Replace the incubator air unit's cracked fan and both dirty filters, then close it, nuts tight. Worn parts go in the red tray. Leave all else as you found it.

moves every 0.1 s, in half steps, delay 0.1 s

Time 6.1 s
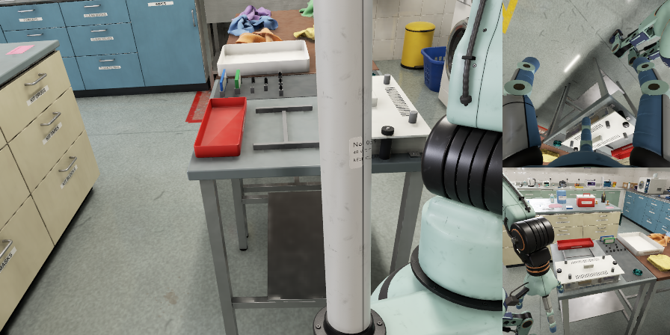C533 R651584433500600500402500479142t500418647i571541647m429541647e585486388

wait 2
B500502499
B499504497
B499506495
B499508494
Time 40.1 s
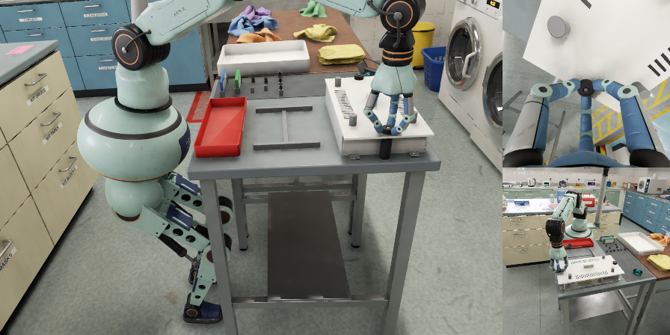C533 R572610455501600501595499530021t500482646i514511647m484509646e496532494

R498498499500382500500i489490493
R501498498500380500500
R501498498501382498500
R501498498499382497500
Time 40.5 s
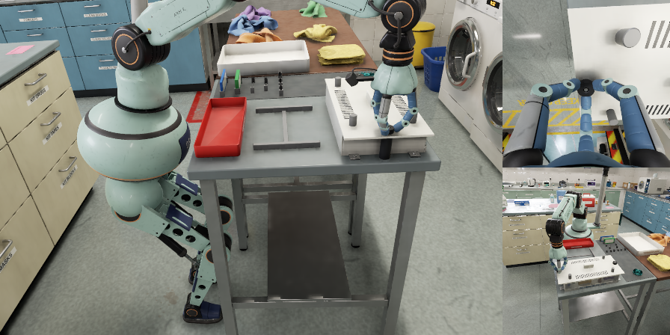C533 R572610455500600501536499593020t500482646i514511646m484509646e496532494

R501498498499382497500
R501498498500382500500
R501498498500384500500
R500498500501392498500
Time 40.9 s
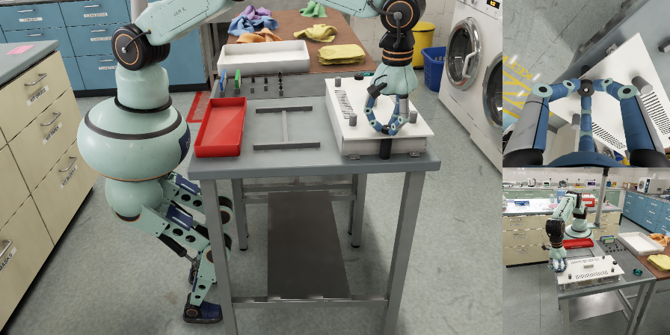C533 R572610455500600501450499586020t500482646i514511646m484509646e496532494

R500498500501432498500
R501498498498476499500
hold
R500498500500500500500
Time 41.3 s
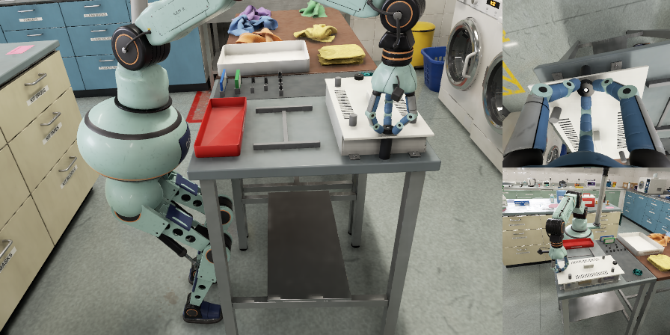C533 R572610455500600500426500567021t500482646i514511646m484509646e496532494

Ri490489494
Rt500507497i492492495m507496497
R502498501500502500500t500502499i497497499m502498499
R502500501500504500500t500499500i501501500m499501500
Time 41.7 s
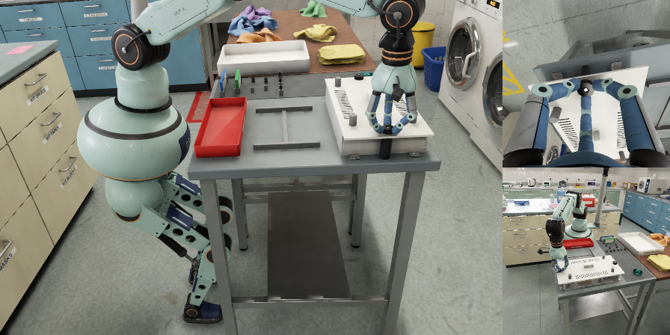C533 R572610455500600500426500568021t500481646i515511646m483509646e496532494

R500500500500504500500t500497500i503502500m497501500
R500500500500512500500t500495500i504502500m496502500
R500500500500552500500
R500500500500594500500i504501500
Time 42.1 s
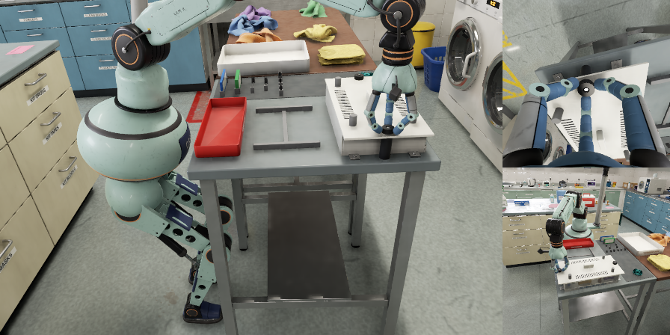C533 R572610455500600500440500580030t500477646i518513647m480511646e496532494

R500500500500614500500i503500500
R500500500500618500500t500499500m499501500
R500500500499616502500i502500500
R500500500499618502500
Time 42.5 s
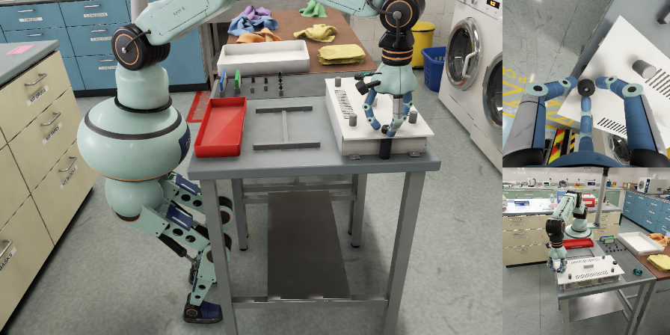C533 R572610455500600500534500594034t500475646i521513647m479512646e496532494

R500502500500616500500i501500500
R500500500500616500500
R500500500500616500500
R500500500500616500500
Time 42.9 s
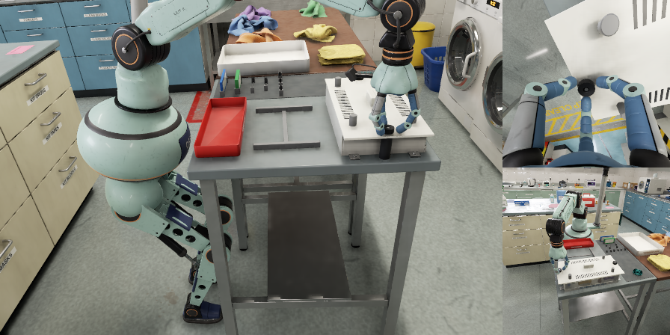C533 R572610455501600500590500543034t500475646i522513647m478512646e496532494

R500500500500616500500
R500500500500620500500
R500500500500618500500
R500500500500618500500
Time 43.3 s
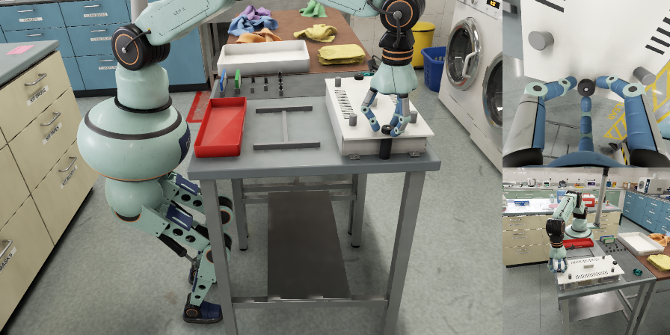C533 R572610455501600500590499457034t500475646i522513647m478512646e496532494

R500500500500618500500
R500500500500614500500
R500500500500616500500
R500500500500618500500
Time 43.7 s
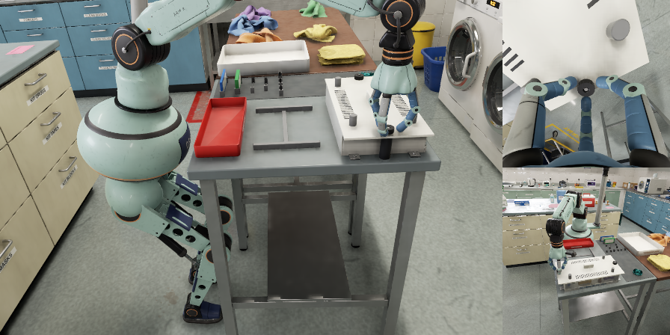C533 R572610455500600500512500401034t500475646i522513647m478512646e496532494

R500500500500616500500
R500500500500616500500
R500500500500618500500
R500500500500616500500
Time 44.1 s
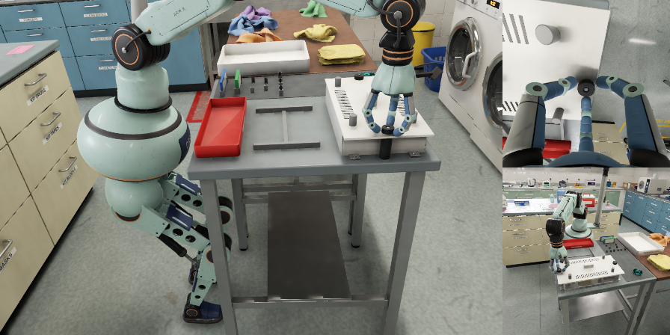C533 R572610455500600500438500421034t500475646i522513647m478512646e496532494

R500500500500616500500
R500500500500618500500t500504501i496497500m503498501
R500500500500618500500
R500500500500610500500t500505500i496497500m504498500
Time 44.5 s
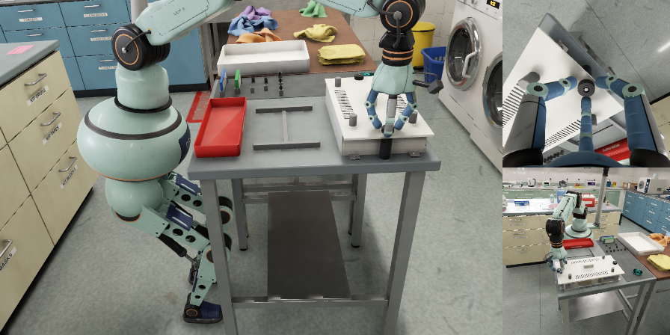C533 R572610455501600500400501498029t500478647i520512647m480511647e496532494

R500500500500568500500t500506500i495497500m505497500
R500500500500516500500t500506500i495497500m505497500
R500500500500454500500t500501500i495497500m501500500
R500500500500406500500t500503498i496497498m504497498
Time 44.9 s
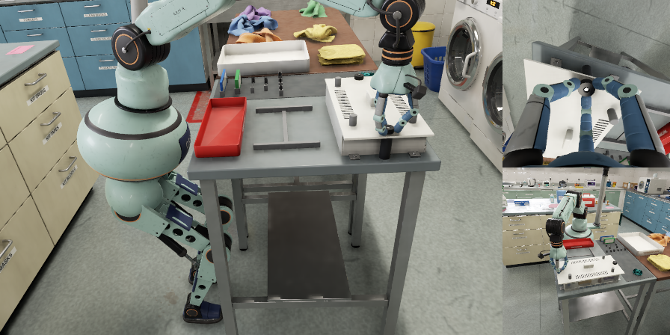C533 R572610455501600500401501513023t500481648i516510648m482510648e496531494

R500500500500384500500t500507496i492494495m510495495
R500500500500380500500t500511494i488492492m515493492
R500500500500380500500t500511495
R500500500500384500500m514494493
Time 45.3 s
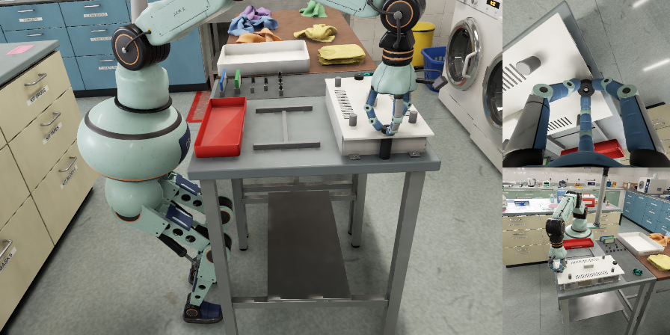C533 R572610455500600500428500431021t500482646i515510646m483509647e496532494

R500498500501384498500i489492494
R500498500501382498500
R500498500500380500500
R500498500500384500500
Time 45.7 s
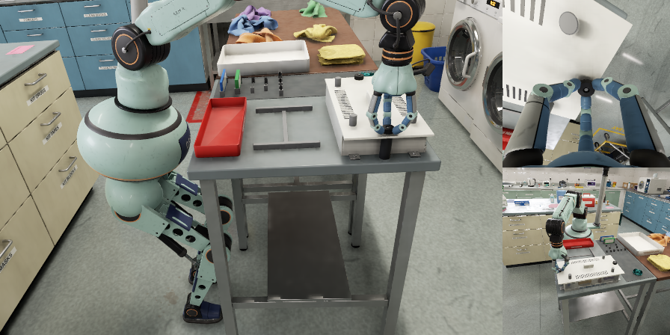C533 R572610455500600500520500402021t500482646i515510646m483509646e496532494

R500498500500384500500
R500498500500382500500
R500498500501384498500
R500498500501382498500
